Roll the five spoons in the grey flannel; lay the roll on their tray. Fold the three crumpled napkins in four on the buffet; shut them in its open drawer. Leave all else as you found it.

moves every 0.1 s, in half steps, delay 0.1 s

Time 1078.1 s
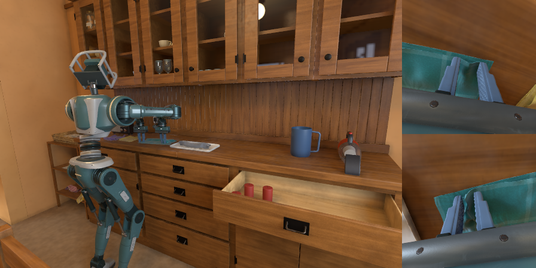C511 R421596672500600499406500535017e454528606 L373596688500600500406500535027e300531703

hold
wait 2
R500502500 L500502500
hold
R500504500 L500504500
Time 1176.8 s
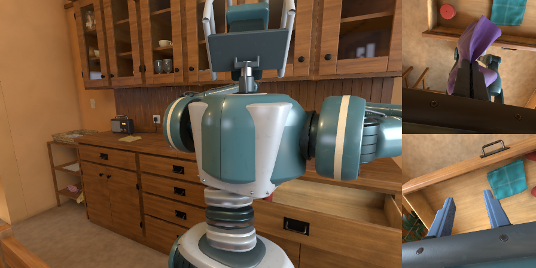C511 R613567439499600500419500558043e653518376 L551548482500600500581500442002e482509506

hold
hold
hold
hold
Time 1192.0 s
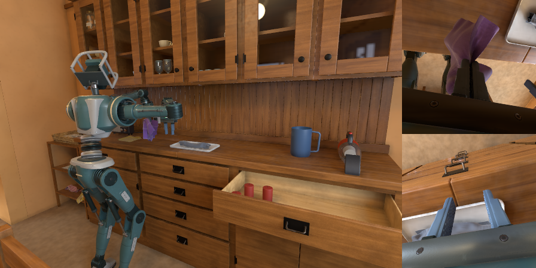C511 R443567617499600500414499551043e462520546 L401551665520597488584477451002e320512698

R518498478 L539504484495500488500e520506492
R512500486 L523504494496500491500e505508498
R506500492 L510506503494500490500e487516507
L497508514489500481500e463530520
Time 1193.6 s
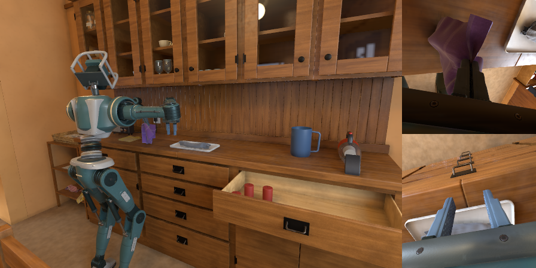C511 R447567613499600500414500551043e459521539 L390562683539589477577455455002e296527704

L469528536e466502501
L470530534503500504500e469506500
L470532534503500504500
L470534532504500504500
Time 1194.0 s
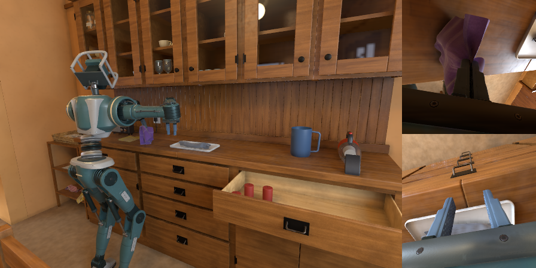C511 R447567612499600500414500551043e459520539 L383568690537590478578457455002e289528704

L471536530504498506500
L470536529503498508500
L469538531504500509500
L470540529507500513500
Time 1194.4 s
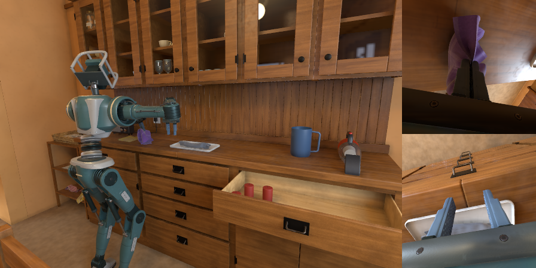C511 R447567612499600500414500551043e459520539 L376576697533592481580462454002e284531704

L471542526510500516500
L474540525512500517500
R499500502 L478534522510500516500
R487500513 L484524514505500512500
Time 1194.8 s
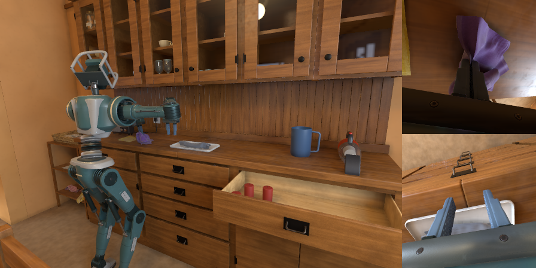C511 R447567613499600500414500551043e459520539 L370585703522597488584474452002e283532704

R473500527 L492514507504500506500
R461500538 L495510506504500506500
R452500546 L492512507505500507500
R448502550e516492575 L492514507504500509500
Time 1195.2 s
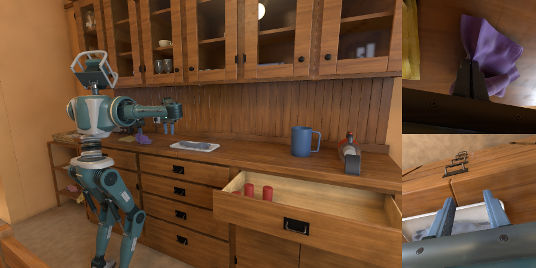C511 R441567619500600500414500551043e462520546 L368588705516598491585481451002e284532704

R444502554e514492583 L492514507504500509500
R444500557e510494588 L491514509504500509500
R444502557e505496588 L491514509505500507500
R445504555e500494585 L493510505505500507500
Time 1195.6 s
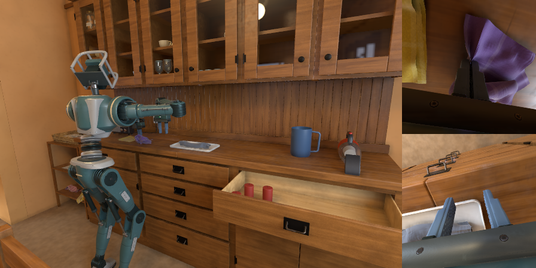C511 R429567631500600500414500551043e465519564 L366591707510599494586488450002e286532704

R448506554 L494508504504500506500
R452506552 L494506504504500506500
R456506547 L494506504
R462506539 L496506503503500504500
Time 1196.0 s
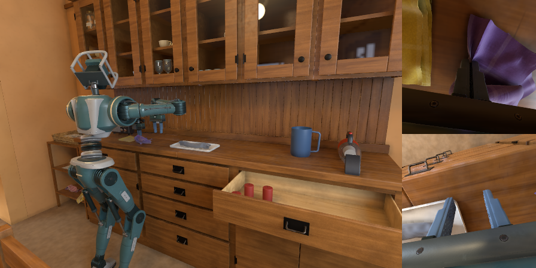C511 R418568643500600499414500551043e464519582 L365593707505600497586494450002e287532704

R471506530 L496506503503500504500
R481504520
R487502512
R495500506 L500500500
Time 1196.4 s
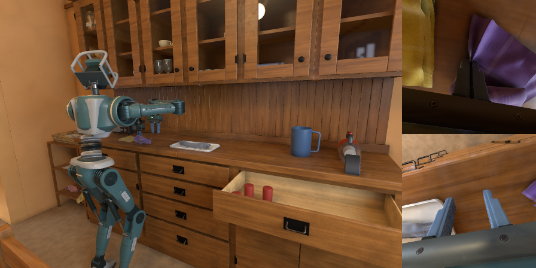C511 R412570648500600500414500551043e462519592 L364594708504600498587496450002e288532704

L500500500499500502500
R500500500
L500500500
L500500500500500500510
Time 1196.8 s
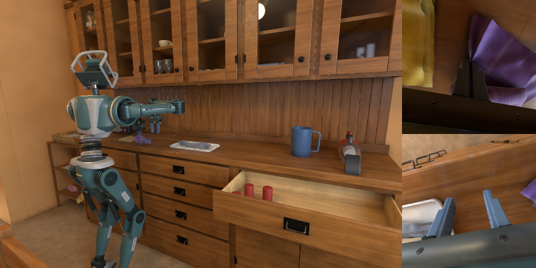C511 R412570649499600500414500551043e462519593 L364594708503600498587496450002e288532704

L500500500500500500508
hold
hold
L500500500500500500508
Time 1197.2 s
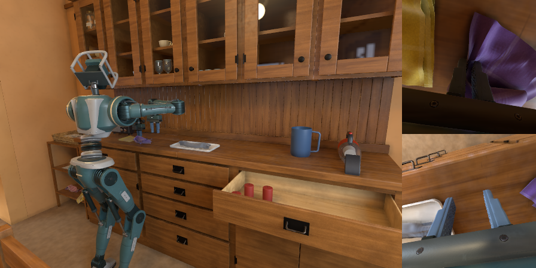C511 R412570649499600500414500551043e462519593 L364594708503600498587496450010e288532704

L497498501
L496496503500500500516
L496492503
L496486503500500500509
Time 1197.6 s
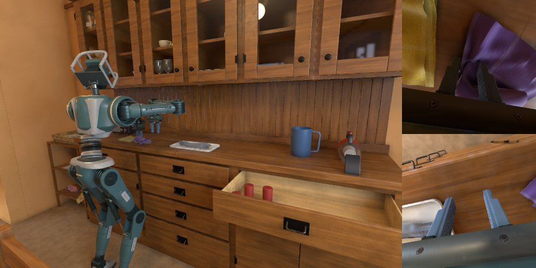C511 R412570649499600500414500551043e462519593 L364593708503600498587496450028e288532704

L496474503e496478503
L497464501500500500508e496476503
L498456499
L498454499
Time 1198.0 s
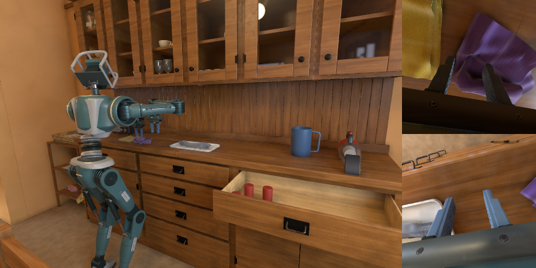C511 R412570649499600500414500551043e462519593 L363587708503600498587496450044e287529704

L500470500
hold
hold
L500500500
R500500500501500498504 L500500500500500500504
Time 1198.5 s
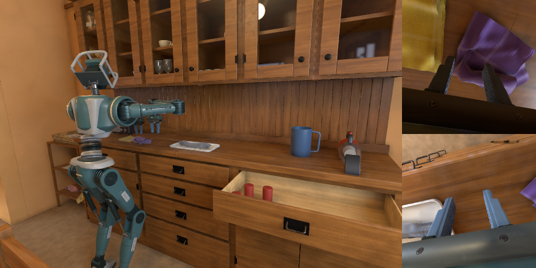C511 R412570649499600500414500551043e462519593 L363582708503600498587496450044e287526705

L503498499500496500500
R501500498500498500500 L505498498502490501500
L511496496502480501500
R502500496500496500500 L513494496500474500500
